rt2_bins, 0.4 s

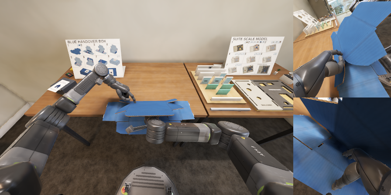R 415 22 801, 23 4 -97, 96 15 23, 96, tips 15 -11 123, 21 106 124, 5 110 125, -13 107 122, -28 104 102. L 501 172 850, -34 -6 -94, -18 98 0, 0, tips 33 -78 95, 30 -112 120, 6 -40 64, -10 -37 59, -22 -37 55. Base. Head 4 43. Camera 118 6 1326, 67 5 -74, 6 -100 0

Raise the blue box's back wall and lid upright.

0 127 129 128 128 128 128 17 129 128 127 128 128 128 127 127 127 128 128 128 128 128 128 122 128 117 128 128 128 255 128 128 128 127 127 128 128 128 128 128 128 128 128 128 128 128 128 128 128 128
